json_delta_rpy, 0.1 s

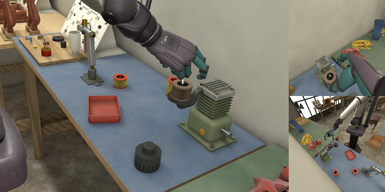R 532 -109 226, 55 26 -79, 43 -90 0, 77, tips 15 1 124, 24 93 126, 6 92 126, -10 41 66, -21 39 60. Camera 11 -554 507, 59 65 -48, 77 -63 8

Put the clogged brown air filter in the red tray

{"arm": {"position": {"x": 3.8, "y": 1.9, "z": -5.5}}}
